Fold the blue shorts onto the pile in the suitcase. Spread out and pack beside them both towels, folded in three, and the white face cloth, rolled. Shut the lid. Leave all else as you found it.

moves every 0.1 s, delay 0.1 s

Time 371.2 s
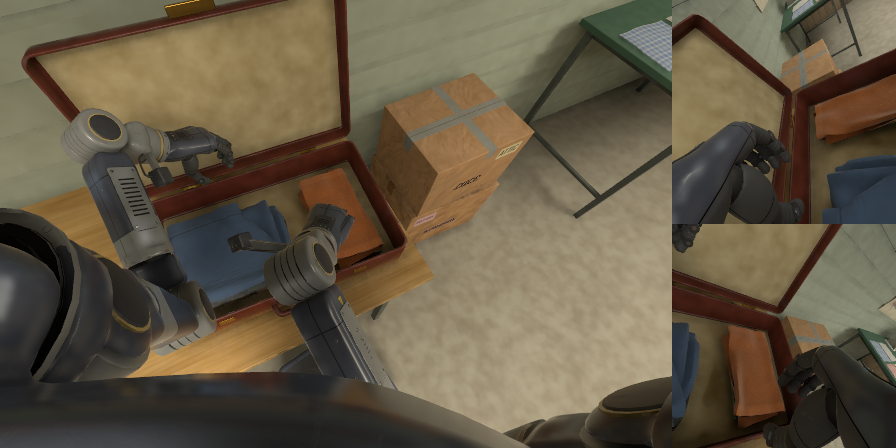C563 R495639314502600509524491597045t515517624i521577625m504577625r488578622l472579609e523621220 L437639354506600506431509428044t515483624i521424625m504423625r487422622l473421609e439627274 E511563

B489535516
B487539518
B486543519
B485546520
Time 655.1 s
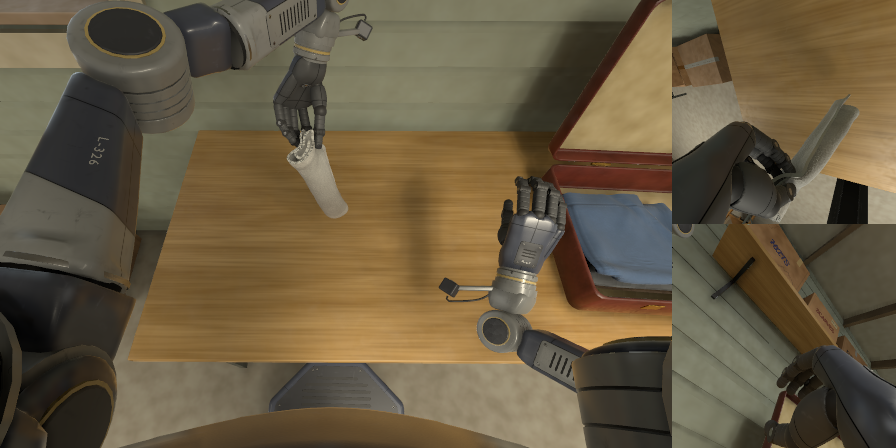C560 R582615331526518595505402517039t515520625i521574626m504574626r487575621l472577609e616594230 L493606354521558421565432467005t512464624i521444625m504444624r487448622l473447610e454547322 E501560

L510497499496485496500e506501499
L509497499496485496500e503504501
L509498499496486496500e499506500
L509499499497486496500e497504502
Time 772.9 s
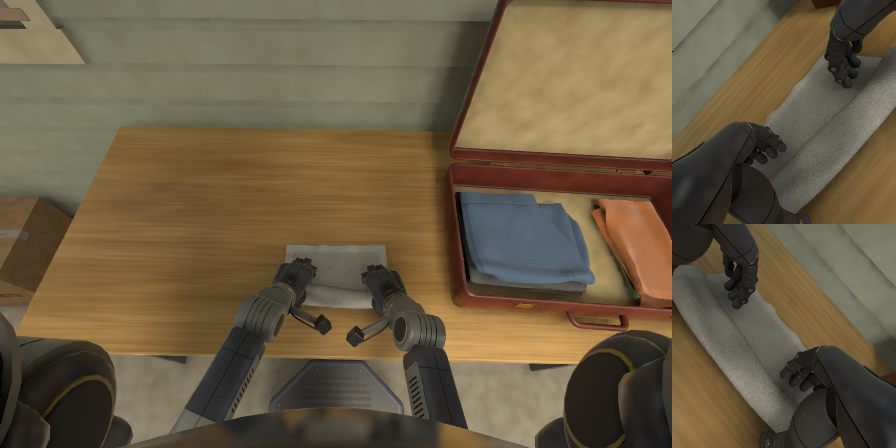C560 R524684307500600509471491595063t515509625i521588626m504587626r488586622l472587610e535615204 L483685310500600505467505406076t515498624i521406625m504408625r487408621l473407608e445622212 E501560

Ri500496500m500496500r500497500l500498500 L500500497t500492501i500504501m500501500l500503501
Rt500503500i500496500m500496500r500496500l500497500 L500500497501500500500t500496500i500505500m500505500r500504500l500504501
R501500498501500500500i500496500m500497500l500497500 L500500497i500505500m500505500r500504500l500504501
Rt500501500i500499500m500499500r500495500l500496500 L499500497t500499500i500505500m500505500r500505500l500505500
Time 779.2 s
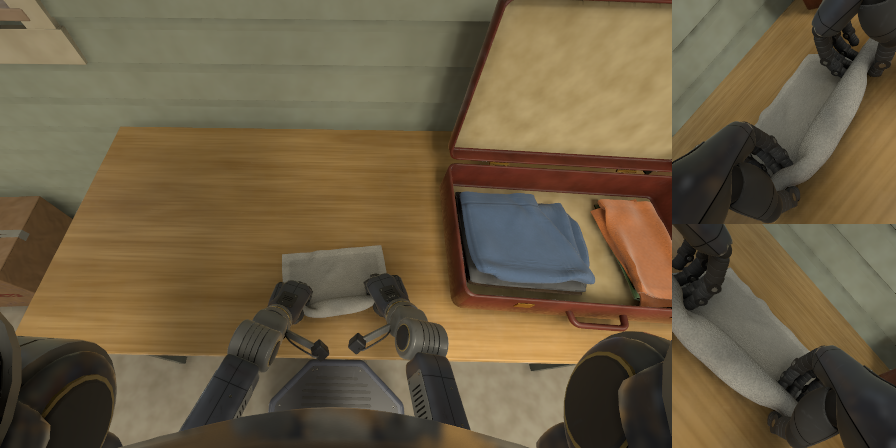C560 R525685305500599510471490595023t515528624i521567625m504567625r488565622l472567609e537614202 L482685299500600504467504406018t515469624i521436625m504436625r487441622l472439609e445616203 E501560

R500498502494500500500 L500499503493500500500r500501500
R500499502493500501500 L500498503493500500500t500499500
R500499502492500500500e495506512 L500498503492500500500i500501500r500501500
R500499502492500500500 L501498503491500500500r500501500
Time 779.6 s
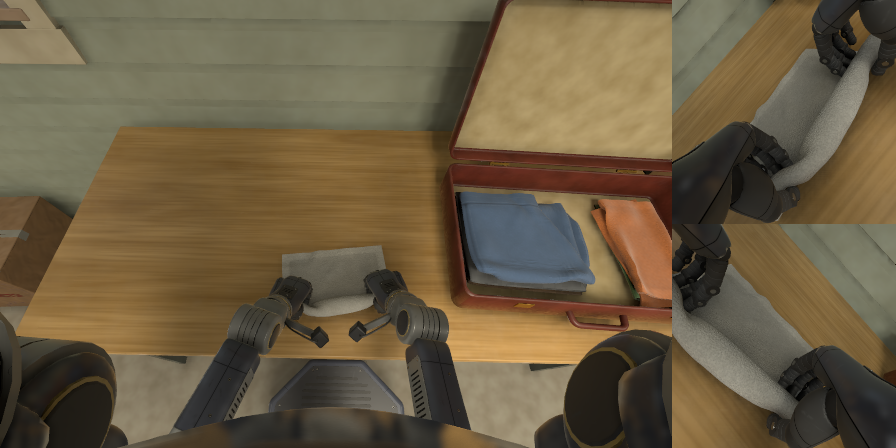C560 R525684306500600500471500596026t515527624i521567625m504567625r488568622l472570609e535616205 L482684300500600493468494406017t515469625i521437625m504438625r487442622l472441609e445619207 E501560

R500499503492500500500 L501498503491500500500m500501500
R500498503491500501500 L500499504491500500500t500499500i500501500r500501500l500501500
R500498504491500501500 L500499504491500500500
R501499504491500500500 L501499504491500500500r500501500
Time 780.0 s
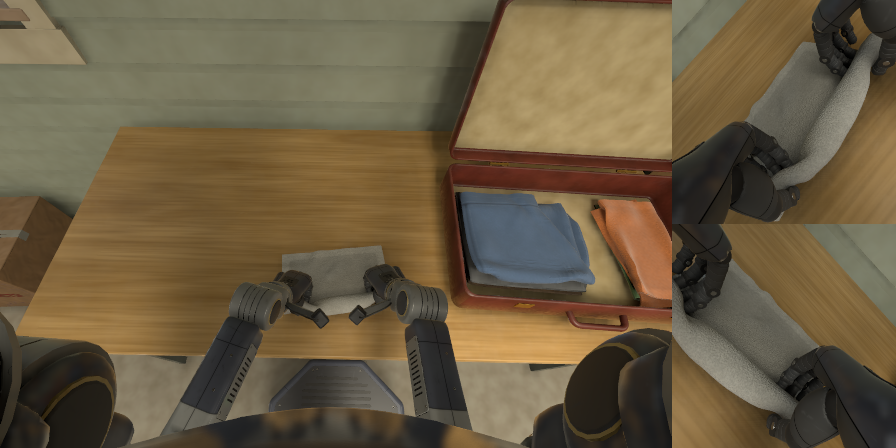C560 R525684307499599487471512595026t515527624i521567625m504567625r488568622l472570609e535620212 L482684302499598480468481407015t515468625i521437626m504439625r487443622l472441609e445623215 E501560

R501499504490500500500 L501498504491500500500t500499500i500501500m500501500
R500498505491500500500 L500498505492500500500l500501500
R500498505491500500500 L500499505492500500500r500501500
R500498504491500500500 L500499505491500500500t500499500i500501500m500501500
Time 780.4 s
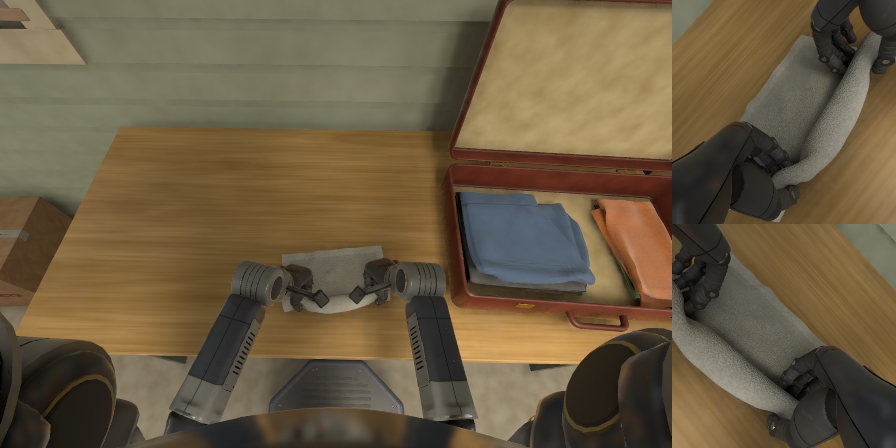C560 R525683308499596472471527592026t515527624i521567625m504567625r488568622l472570609e541626223 L482683303499594466468467411014t515467625i521438626m504439625r487444622l472442609e447627225 E501560

R500499504492500501500 L500498505493500500500
R500499504494500501500 L500498504495500500500t500499500r500501500l500501500
R500499504495500500500 L500499504495500500500t500499500i500501500
R500499503495500500500 L500499504495500500500m500501500
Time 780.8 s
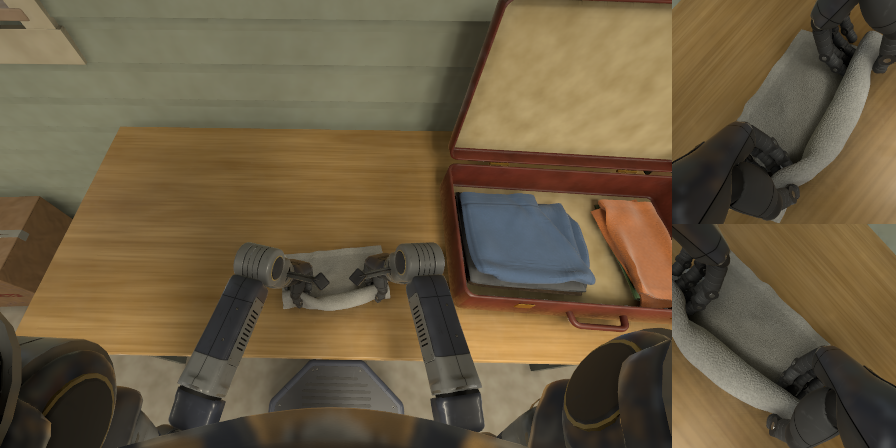C560 R525683310499593463471535589026t515527624i521567625m504567625r488568622l472570609e546629229 L482683305499591458468460414012t515467625i521439626m504440625r487445622l472443609e447629231 E501560

R500499503495500500500 L500499504496500500500t500498500i500501500r500501500
R500499503496500500500 L500499504496500500500i500501500l500501500
R500499503496500500500 L501499504497500500500i500502500m500501500r500501500
R500499502496500501500 L501499503497500500500r500501500
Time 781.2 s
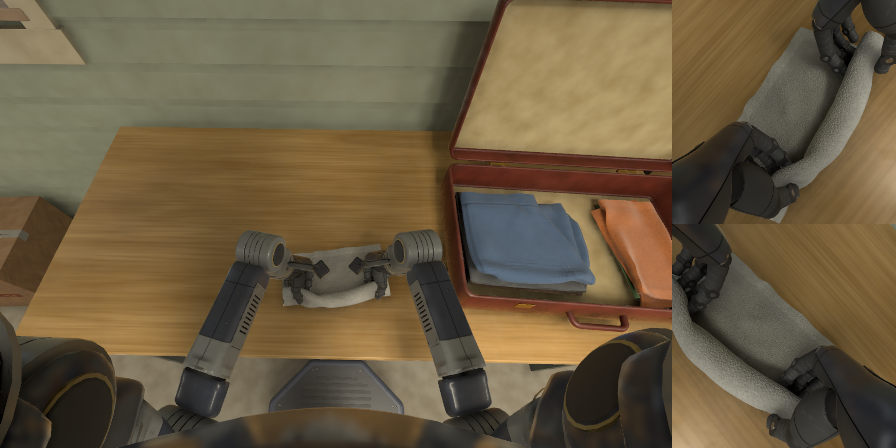C560 R525683311499590456471542586026t515527624i521567625m504567625r488568622l472570609e552630236 L482682307499587452468454417011t515466625i521440626m504441625r487446622l472444609e447630237 E501560

R501499502497500500500 L500499502497500500500t500498500m500502500r500501500l500501500
R500499502497500500500 L500500502497500500500t500498499i500502499r500501500
R500499502 L500500502498500500500t500497499r500501500l501501500
R500499501498500500500 L500499501r500501500l501501500
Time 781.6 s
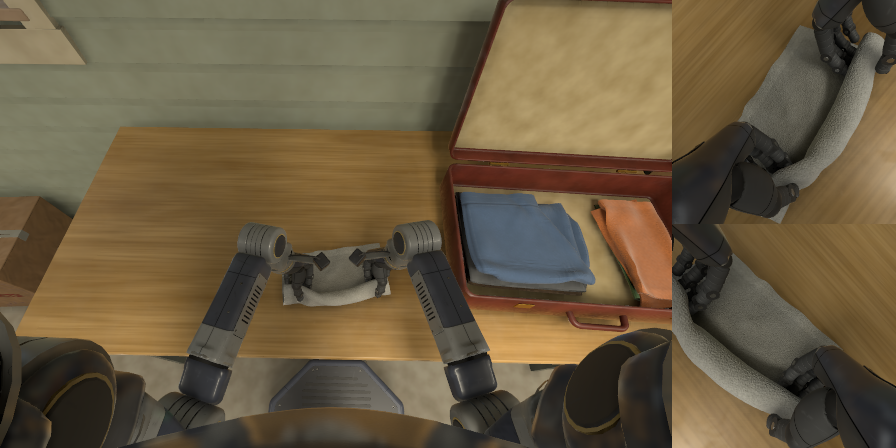C560 R525682312499587451471546584026t515527624i521567625m504567625r488568622l472570609e556631241 L482682308499585448468450419009t515465625i521441625m504442626r487447622l472445609e448630241 E501560

L500499500499500500500
Ll500501500
hold
R500500500
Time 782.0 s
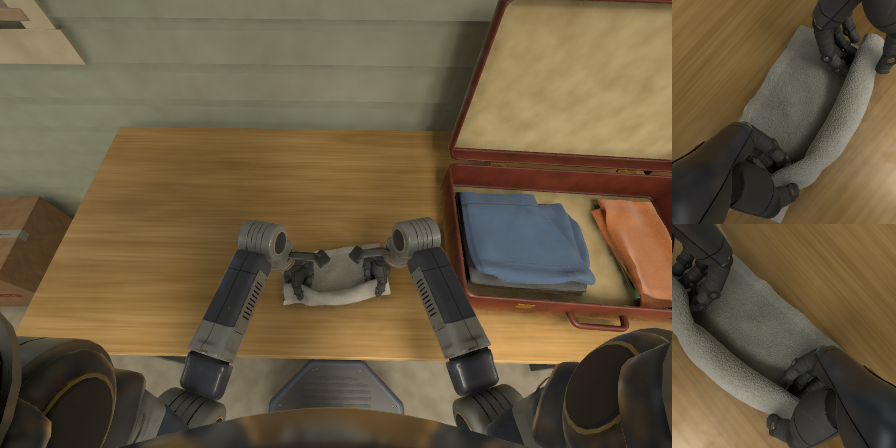C560 R525682312499587450471548583026t515527624i521567625m504567625r488568622l472570609e558631243 L482682308499585447468449420008t515465625i521441625m504442626r487448622l473446609e448630242 E501560

hold
L500500500
R500499500 L500501501497500500500
R500499501 L500500502494500500500
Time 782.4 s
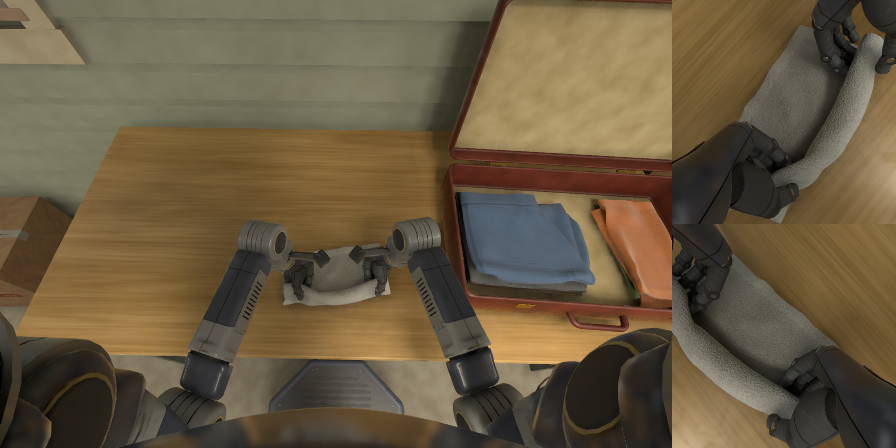C560 R525682313499587450471547583026t515527624i521567625m504567625r488568622l472570609e558631243 L482682309499584446468449420008t515465625i521441625m504442626r487448622l473446609e448630243 E501560

R500500502 L500500504491500500500
R500500502 L500501505490500500500
R500499502 L500501505489500500500i500501500
R500499503 L500501505489500500500
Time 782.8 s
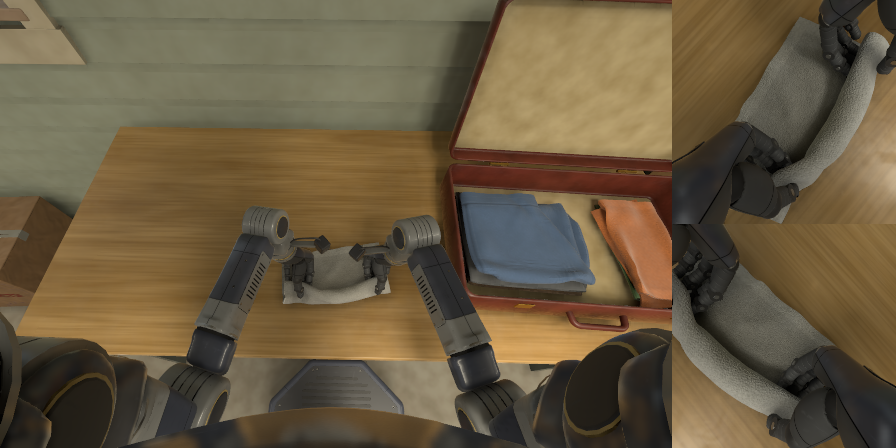C560 R525682314499587450471548583026t515527624i521567625m504567625r488568622l472570609e559631244 L482683310499576435468438428008t515465625i521442625m504442626r487448622l473446609e448631251 E501560

R500500503 L500500505489500500500
R500500502499500500500 L500500504490500500500
R500499501 L500501503492500500500
R500499501t500499500i500501500m500501500 L500501502495500500500t500498500l500499500
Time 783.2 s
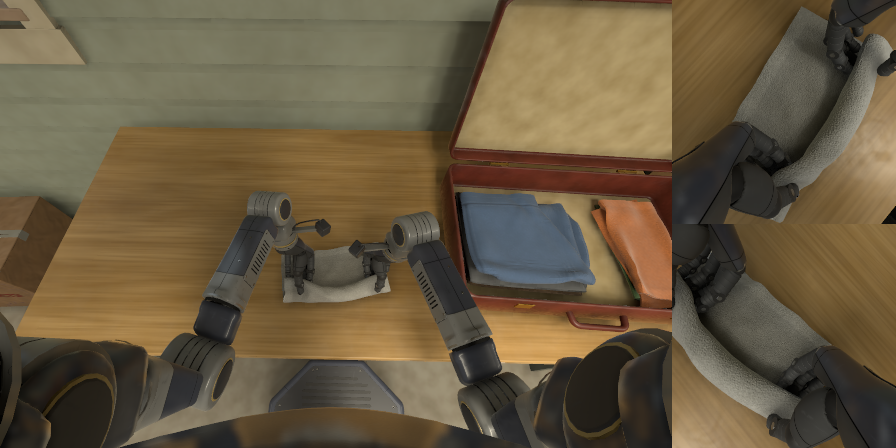C560 R525682315499586449471548583026t515527624i521567625m504567625r488568622l472570609e560630247 L482683312499563423468426440008t515465625i521442625m504444625r487448622l473446609e449629263 E501560

L500500501500500500500t500502500i500497500m500495500r500494501l499494500
R500500500501500500500r500501500l501501500 L500499500503500500500t500508500i500491500m500489500r500490500l500490500
R500499501 L500498500505500500500t500511500i500489500m500486501r500486500l500486500
R500499501502500500500t500498500i500501500m500501500l500502500 L500499501506500500500i500491500m500486501r501490499l500490500
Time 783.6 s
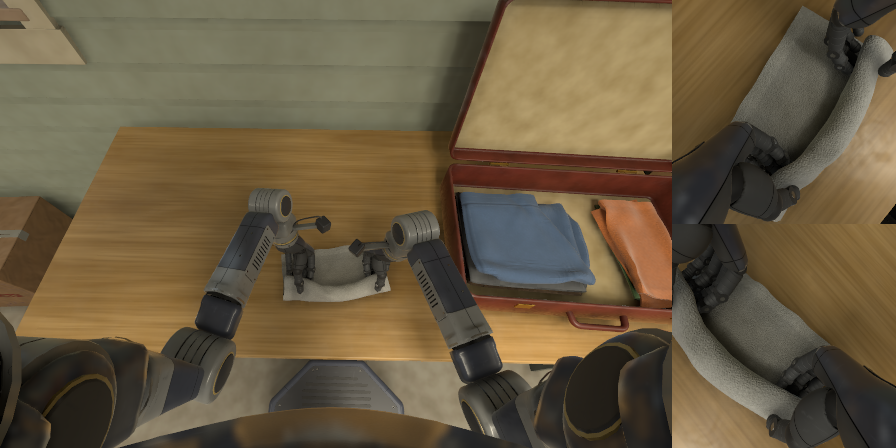C560 R525682316499586450471548583027t515526624i521568625m504568625r488569622l473570609e561630247 L482682313499564424468427439017t515470625i521436625m504440624r487441622l472439609e449629264 E501560

R500500501l500501500 L500500501507500500500m500487502r500488500l501491500
R500500502501500500500i500501500m500502500r500501500l500501500 L500500501508500500500m499487502r500488500l500494500
R500499503502500500500i500501500l500501500 L500501501508500500500m499488502r500490500
R500499502t500499500i500502500m500502500r500502500l500502500 L499501502508500500500t500501499m499489501r500491500
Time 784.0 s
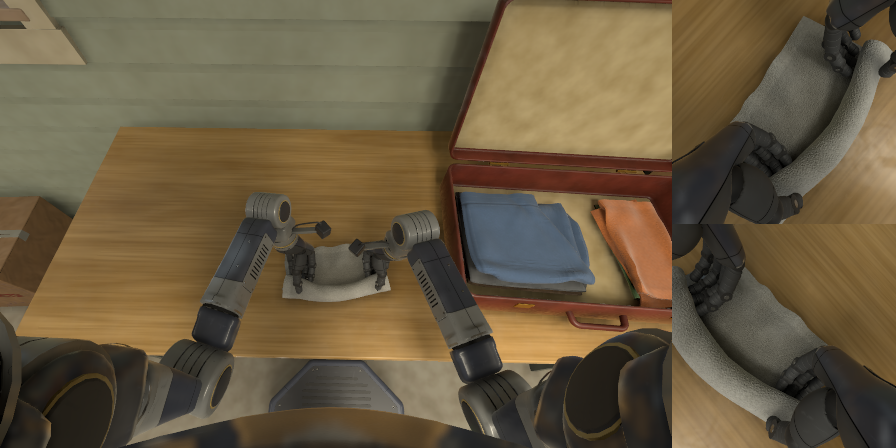C560 R525682317499587452471546584030t515524624i521569625m504569625r488570622l473572609e561630248 L482682314499573431468435431032t515477625i521429625m504431625r488429621l472427609e448630260 E501560

R500500502502500500500 L499500502509500500500m499490501
R500500503t500498500m500502500r500502500l500502500 L499500502510500500500t500502500i500499500m499491501r499494501l500498500
R500499503502500500500i500501500 L500500502510500500500
R500499503t500498500i500502500m500502500r500502500l500502500 L500500501510500500500t500502500i500498500m500494501r499496501l500498500
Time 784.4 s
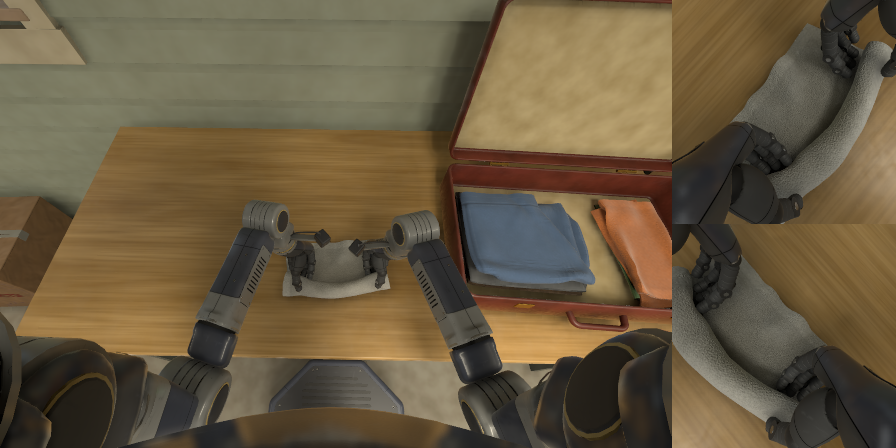C560 R525682318499589454471544585033t515523624i521571625m504571625r488572622l473574609e560630247 L482682315499582442468445423037t515478624i521429625m504424625r488424621l472426609e448630253 E501560

R500499503502500500500l500501500 L500500501510500500500m500496501r500498501
R500499504502500500500i500501500 L500499503510500500500m500498501
R500500504 L499500504r500501500
R500500504501500500500 L500500503503500500500m500504500r500504500
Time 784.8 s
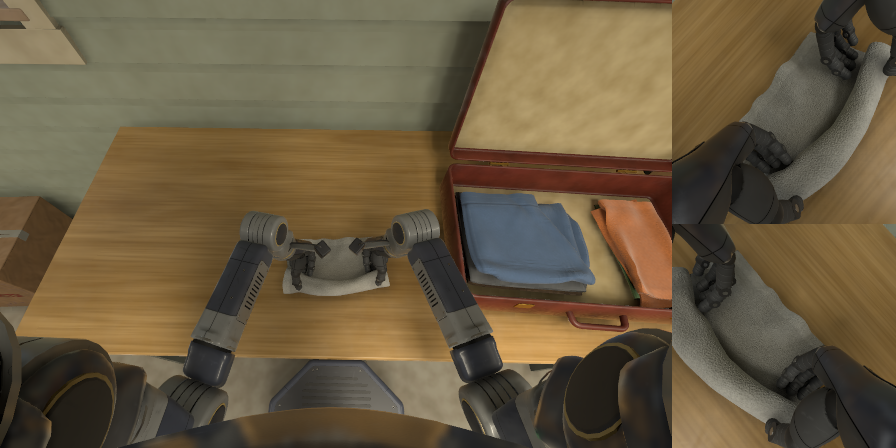C560 R525682320499590456471542586036t515522624i521573625m504572625r488573622l472575609e561630248 L482682317499589454468457416041t515480624i521427625m504421626r487421622l472424609e448631247 E501560

R500500504 L500500505502500500500t500496500i500503500m500501500r500508500l500504500
R500500504501500500500 L500500504t501491499i500505499m500502499r500507500
R500499505502500500500 L500499504501500500500t501489498i500507499m500502499r500505500
R500499505 L500499504502500500500t500493499i500504499r500504500l500503500
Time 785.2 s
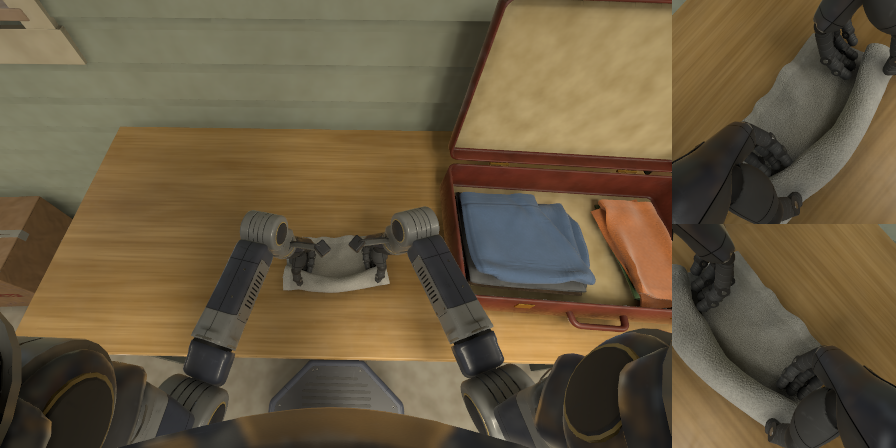C560 R525682322499590457471541587036t515522624i521573625m504572625r488573622l472575609e562630249 L482682319499590456468458415031t516474624i521431625m504424625r487429622l472428609e448631247 E501560

R500500504 L500500504t500499500m500502500
R500500504501500500500 L500500504501500500500
R500499504 L500500504501500500500t500504501i500498501r500499500l500499500
R500499503e506499505 L500500503t499507501i500495501r500496500l500496500
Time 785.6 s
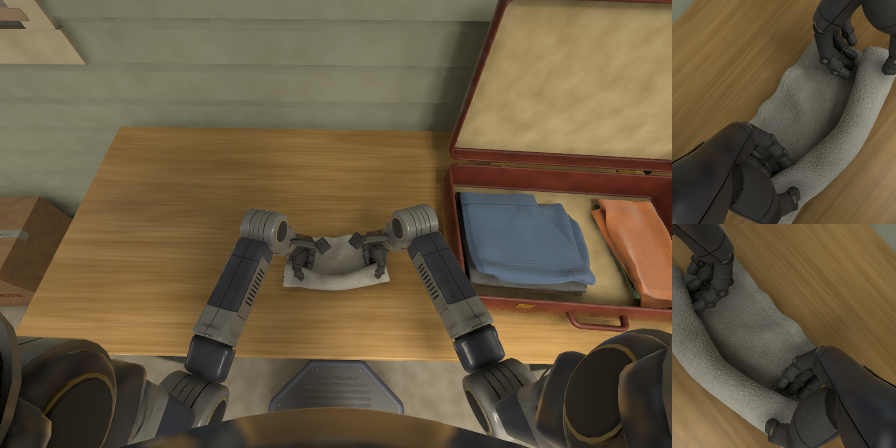C560 R525682325499591459471539587036t515522624i521573625m504572625r488573622l472575609e563630251 L482682322499591458468460414025t516470623i521434624m504426625r487432622l472430610e448631248 E501560

R500500503 L500500503501500500500t499508501i500494501m500501500r500495500l501495500
R501500503501500500500 L500499503
R500499502 L500499502501500500500
R500499501 L500500501
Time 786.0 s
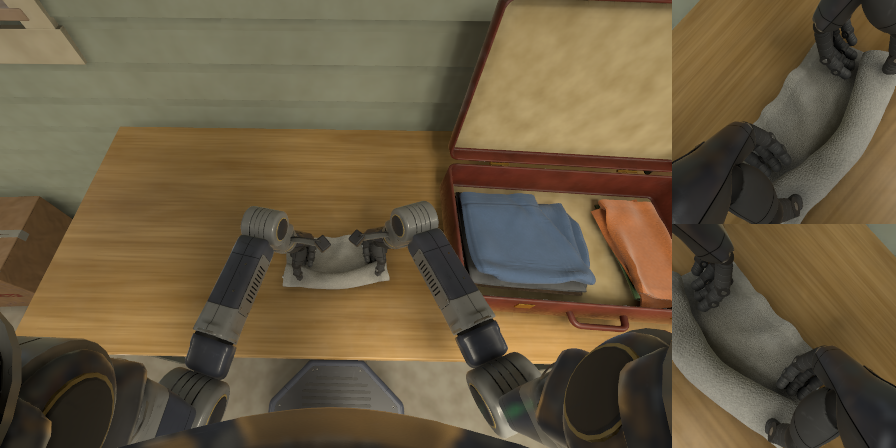C560 R525682327499591459471539588036t515522624i521573625m504572625r488573622l472575609e564629253 L482682323499591459468461414036t515478624i521428625m504427625r487427622l473425610e448631249 E501560

R500500501
R500500500
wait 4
R500499498
L500499499
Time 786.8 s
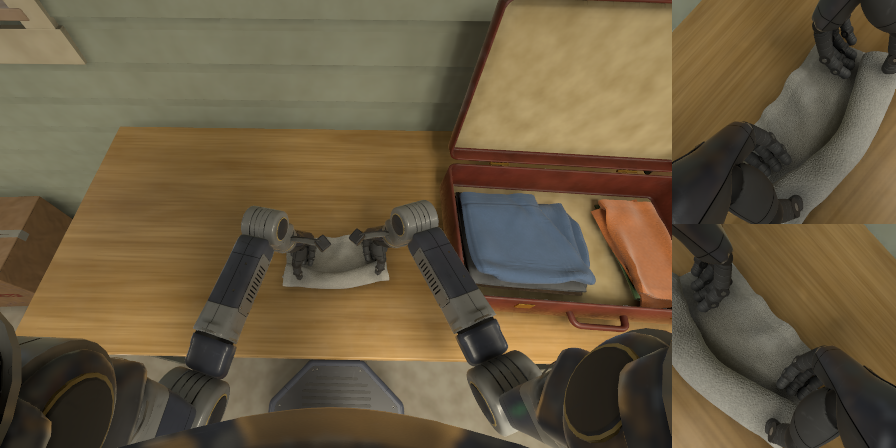C560 R525682327499591460471538588036t515522624i521573625m504572625r488573622l472575609e565629254 L482682324499591459468461414036t515479624i521427625m504427625r487427622l473425610e448631249 E501560

hold
R499500499
hold
hold
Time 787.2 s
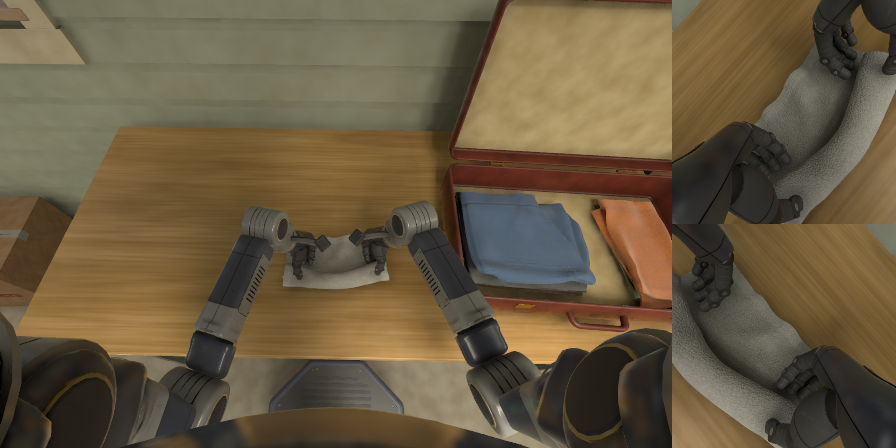C560 R525682327499591460471538588036t515522624i521573625m504572625r488573622l472575609e565629253 L482682324499591459468461414036t515479624i521427625m504427625r487427622l473425610e448631249 E501560

R500497499501500500500 L500497499501500500500
R500494499 L500494499502500500500
R500493499502500500500 L500493499502500500500
R501492500502500500500 L500492500502500500500i500501500
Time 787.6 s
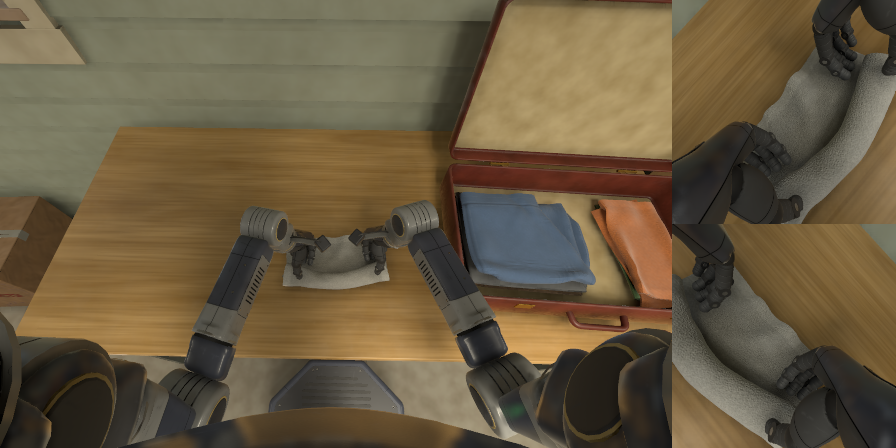C560 R525681327499592461471538588036t515522624i521573625m504572625r488573622l472575609e564629253 L482681324499592461468463413036t515479624i521427625m504427625r487427622l473425610e448631249 E501560

R501492500502500500500 L500492500502500500500
R500492501503500500500 L500492501502500500500t500499500m500501500l500501500
R499492501503500500500 L500492501503500500500
R500492502503500500500r500499500l500499500 L500492503504500500500m500499500r500501500
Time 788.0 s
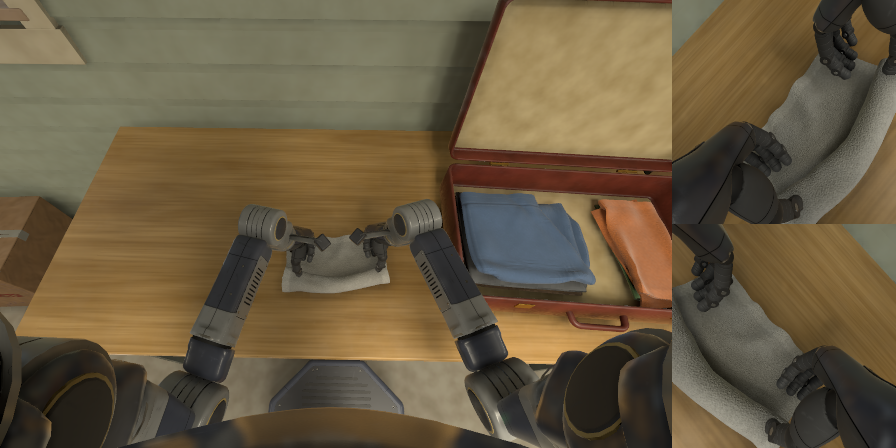C560 R525677328499593464471534589036t515522624i521573625m504572625r488573622l472575609e564630251 L482677324499593464468465412035t515479624i521428625m504428625r487427622l473426610e448631248 E501560

R500493506506500500500t501504500i500498500m500499500 L499493506506500500500t501495499i500503499m500501500
R500493510509500500500t500502500i500497500m500498500r500498500l500498500 L499494510508500500500t500498500i500502500m500502500r500502500l500502500
R500494515510500500500t500503500i500498500m500499500 L499494514510500500500t500496500i500502500m500501500
R500495518510500500500t500500501i500498500m500498500r500498500l500498500 L499495518510500500500t500500501m500502500r500502500
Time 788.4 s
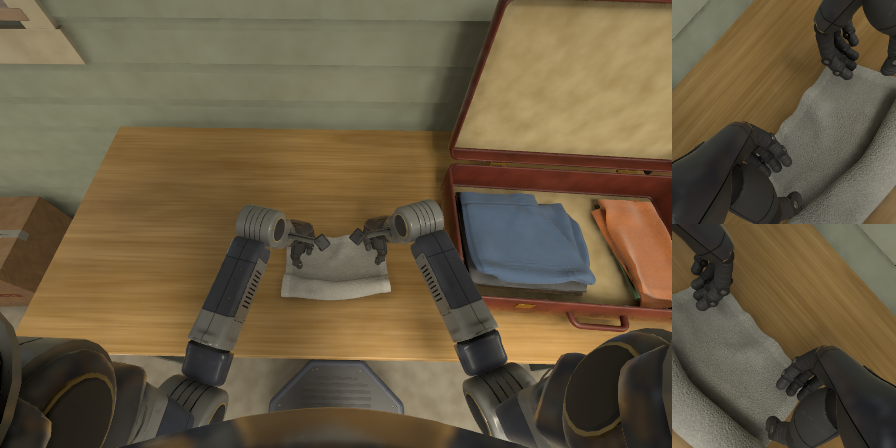C560 R525675332499597474471525592032t515524624i521571625m504571625r488572622l472574609e563630250 L482675329499596474468475409031t515475624i521430625m504429625r487429622l473427610e448631247 E501560

R500497518509500500500t500502500m500499500 L499496519510500500500t500497500i500501500m500501500
R500499516509500500500t500500501m500498500 L499498518509500500500t500501500m500502500l500501500
R500501514508500500500t500504499i500498500r500499500l500499500 L499501514507500500500
R499503511506500500500t500501500i499500500m501500500 L499504512506500500500
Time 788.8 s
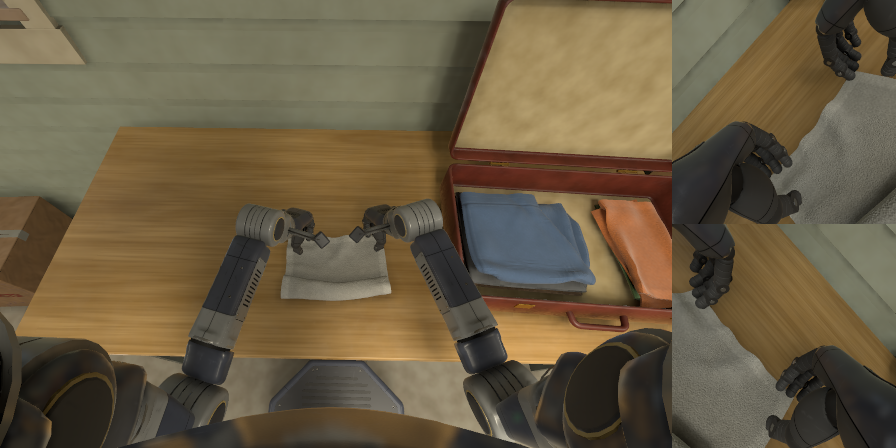C560 R525674341499599488471511595029t515525624i521569625m504569625r488570622l472572609e563630250 L482674338499599488468488406029t515475624i521431625m504431625r487430622l473428610e448631247 E501560

R499505510506500500500t500499500m500499500 L499506510506500499500
R500508508505500500500 L499507509506500499500
R500509507505500500500t500499500i501500500 L500508507505500500500
R499508506505500500500t500501500i501500500r500499500 L500509506504500500500t500499500m500499500r500501500
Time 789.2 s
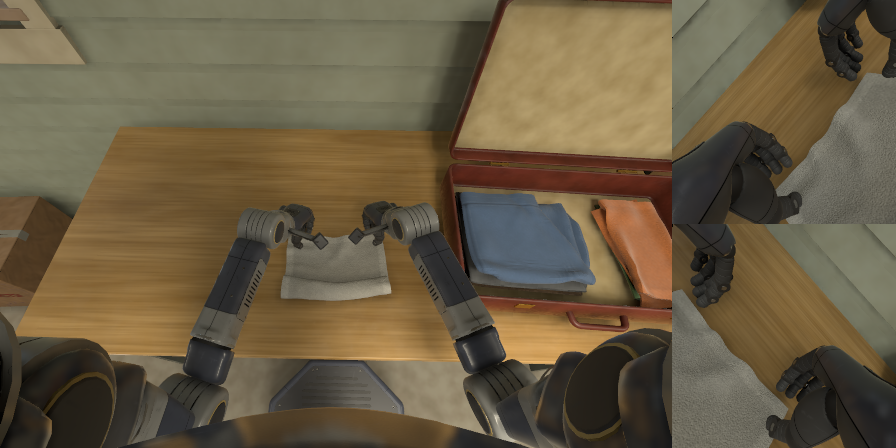C560 R525677345499600496471504596029t515525624i521569625m504568625r488569622l472571609e563630251 L481677343500600496467496406029t515475624i521431625m504431625r487430622l473429610e448631247 E501560

R499507504504500500500t500501500i500499500 L500508505503500500500m500500501
R499507503i500499500 L499506504503500500500
R500504502t500499500 L499504502m500501500
R500501500501501500500
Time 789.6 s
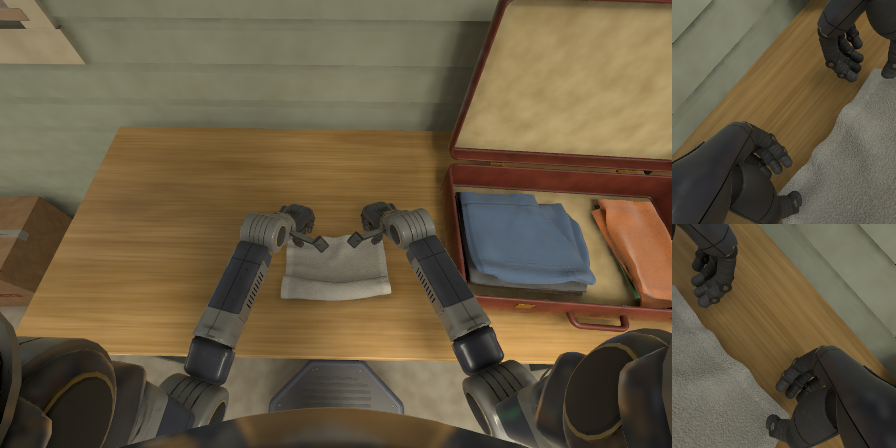C560 R525680347500600499470501596027t515526624i521568625m504568625r488569622l472571609e563630251 L481680345500600500467500406028t515475624i521431625m504431626r487431622l473429610e448631247 E501560

hold
hold
hold
hold
R501497498502497500500 L499497498502502500500
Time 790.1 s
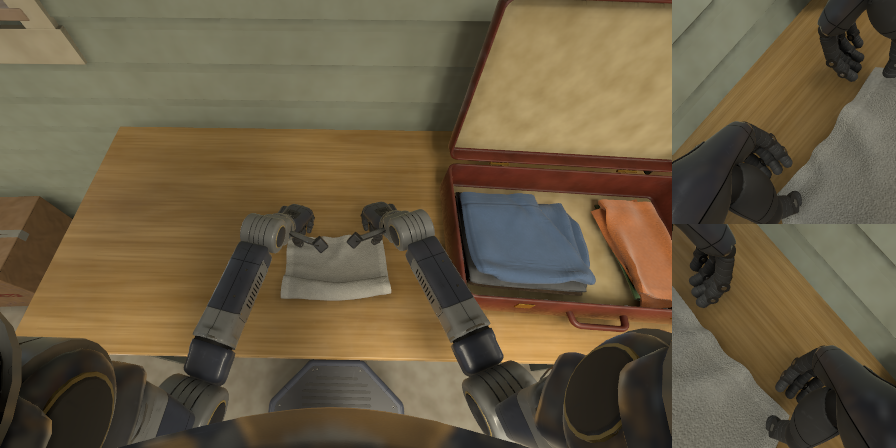C560 R525680348499600500471500596028t515525624i521568625m504568625r488569622l472571609e563630250 L481680345500600500467500406028t515475624i521431625m504432625r487431622l473429610e448631247 E501560

R502495497503495500500 L498495497504505500500
R502494496504494500500 L497494496505506499500
R502493496505492501500 L496494496505507499500
R503493495506491501500 L495493495505509499500
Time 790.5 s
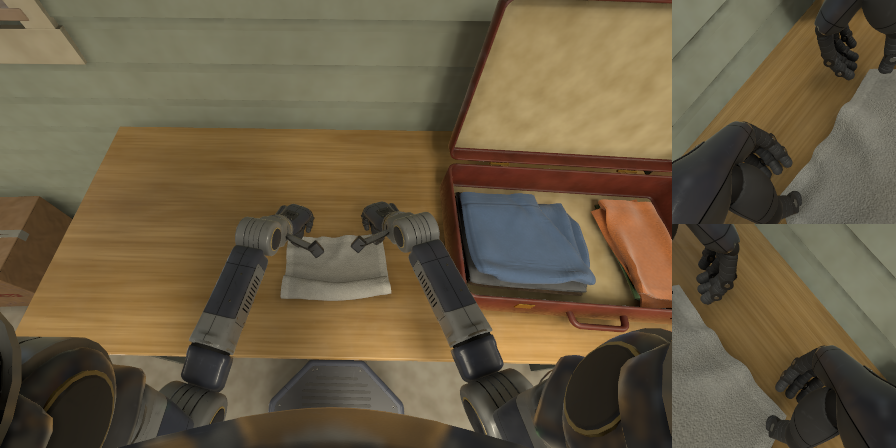C560 R525679347499600504465496594028t515525624i521568625m504568625r488569622l472571609e561630247 L481679344501600504462504408028t515475624i521431625m504432625r487431622l473429610e448631244 E501560

R503493495506491501500 L495492495506509499500
R503492495507490501500 L495492495507510499500
R503491494507489501500 L495492495507511499500
R504492494508489501500 L494493495507512499500
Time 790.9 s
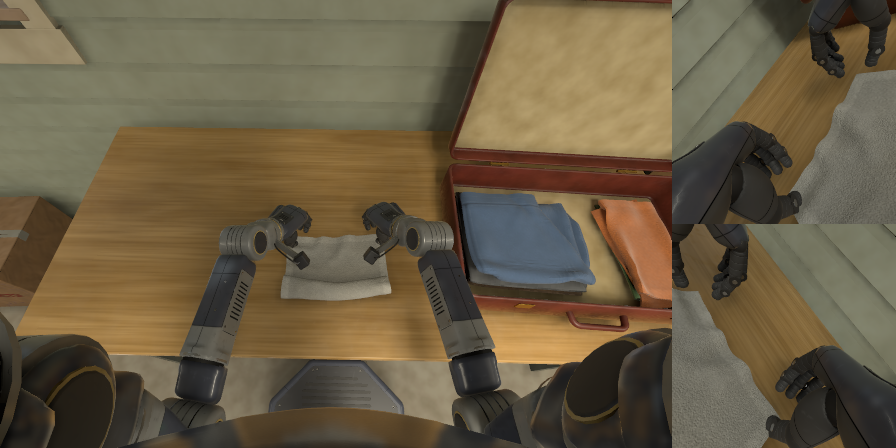C560 R527676346497599513453487587028t515525624i521568625m504568625r488569622l472571609e556631241 L479675343503599513449513415028t515475624i521431625m504432625r487431622l473429610e448630239 E501560

R504492494508488501500 L494493494508512499500
R504492494509487500500 L493494494509512499500
R505493494509487501500 L493494494509513499500
R505494495509487502500 L493495494508514498500
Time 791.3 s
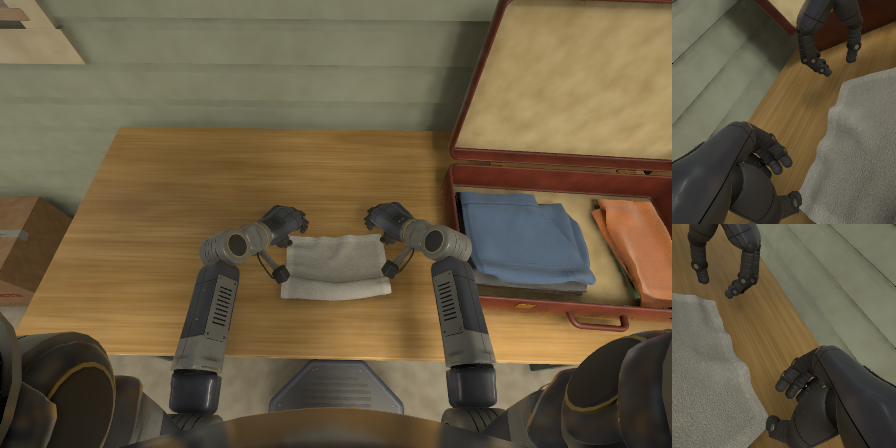C560 R528672344492597524438476575028t515525624i521568625m504568625r488569622l472571609e551630237 L476672341508597524435524427028t515475624i521431625m504432625r487431622l473429610e450630236 E501560

R505495495508487502500 L493496495508514497500
R506496494508486504500 L493497496508513496500
R506496495507486506500 L492498495507513494500
R506495496507487507500 L492498495507513493500
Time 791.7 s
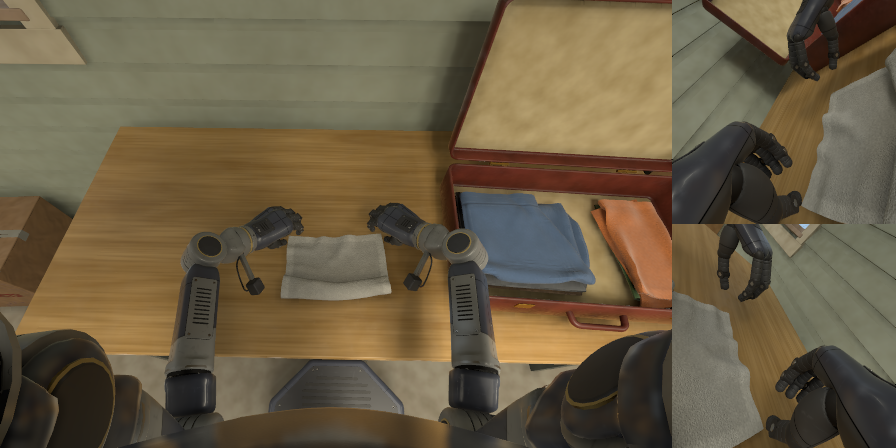C560 R530669342480592535425463555028t515525624i521568625m504568625r488569622l472571609e550630238 L473670340520592534423536448028t515475624i521431625m504432625r487431622l473429610e451630237 E501560

R506496495507488507500 L493498496507513493500
R506497495507488506500 L494498496507512494500
R505497496506488506500 L493499496506512494500
R504497496506489506500 L493499496505511494500
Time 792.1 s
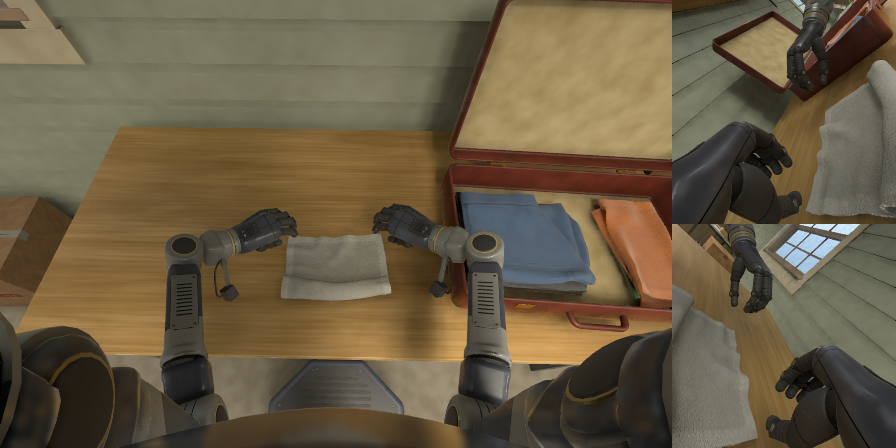C560 R532667340465585539421451535028t515525624i521568625m504568625r488569622l472571609e555631242 L471669338537585538419549468028t515475624i521431625m504432625r487431622l473429610e451631243 E501560

R505498497506490506500 L494499497505510494500
R505498497505490505500 L495499497505510494500
R504499497505490505500 L495499497505510495500
R503499497504491505500e518498510 L495500497504509496500
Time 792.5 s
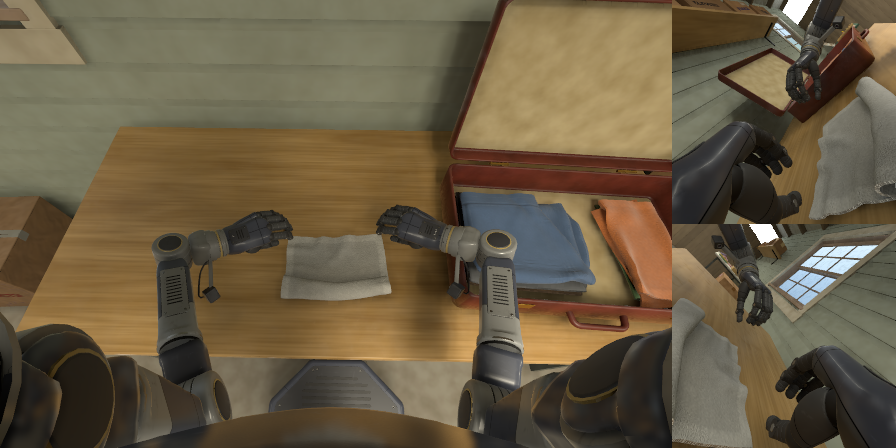C560 R533666339453579540421443520028t515525624i521568625m504568625r488569622l472571609e559630245 L469669337549579538420558483028t515475624i521431625m504432625r487431622l473429610e450631248 E501560

R503499497504493504500 L496500497504507496500
R503500497503494503500 L497500498503506497500
R502500498503494503500 L497500498503506498500
hold
